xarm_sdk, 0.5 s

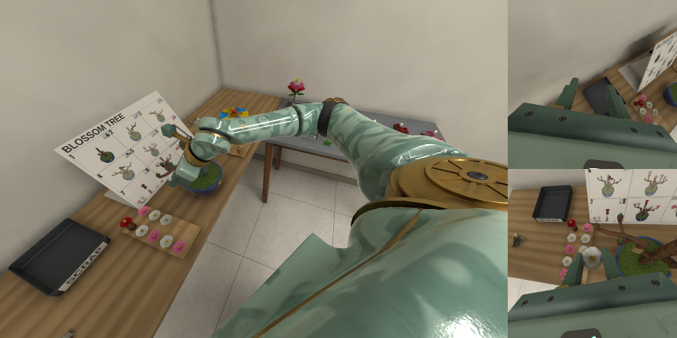R 525 -75 208, 46 50 -73, 73 -69 -1, 33. L 614 429 341, 71 -19 -67, -26 -97 0, 50. Base. Head -40 48. Camera 142 -50 592, 51 -43 -75, -64 -77 0
right.set_servo_cartesian([525.0, -75.4, 207.7, -179.6, -42.8, 46.4])
right.set_gripper_position(254)
left.set_servo_cartesian([614.0, 428.8, 341.1, 180.0, -47.6, -14.8])
left.set_gripper_position(386)
base.move(0.0, 0.0, 0.0)
head.move(-40.1, 48.2)

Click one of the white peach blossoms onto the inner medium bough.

right.set_servo_cartesian([590.5, -95.9, 236.3, -179.9, -42.7, 38.9])
right.set_gripper_position(247)
left.set_servo_cartesian([614.0, 428.9, 341.0, 180.0, -47.6, -14.8])
base.move(-0.1, 0.1, 0.0)
